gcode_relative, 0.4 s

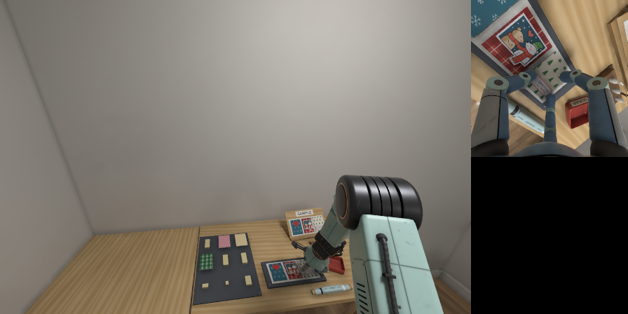R 422 -324 31, 31 -12 -94, 14 -98 17, 46, tips 0 -32 146, 24 14 145, -27 18 147. Base. Camera 57 175 739, 87 -35 -34, -37 -93 0

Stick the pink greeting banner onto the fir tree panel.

G91 G1 X0.0 Y0.0 Z0.0 A0.0 B0.0 C0.0 S52.2
M100 (thumb) 0.0 -7.2 0.9
M100 (index) 5.7 3.3 1.5
M100 (middle) -6.7 3.4 1.3
